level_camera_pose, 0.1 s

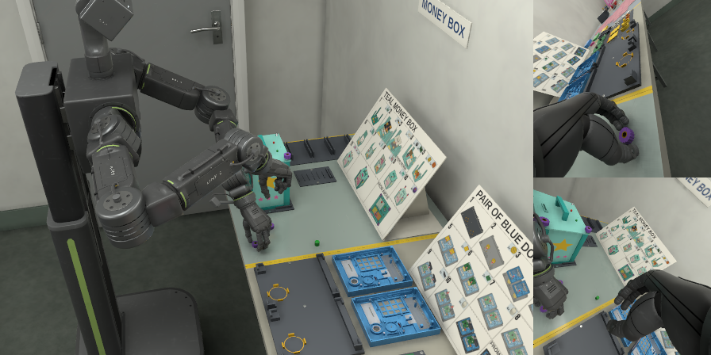R 2 833 1122, 0 100 0, 76 0 65, 22, tips 13 21 105, 20 56 105, 5 56 105, -8 34 55, -18 33 50. L -51 1082 1212, 0 100 0, -67 0 74, 30, tips 13 -18 105, 20 -61 105, 6 -60 105, -8 -34 55, -18 -33 50. Base. Camera 1092, -1 58 82, 100 2 0
R500708530500600500576500565022t500500500i500500500m500500500r500500500l500500500 L487771553500600500433500574030t500500500i500500500m500500500r500500500l500500500 B500500500

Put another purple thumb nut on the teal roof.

Rr500499500 L487771553500600500433500574020t500494500i500505500m500505501
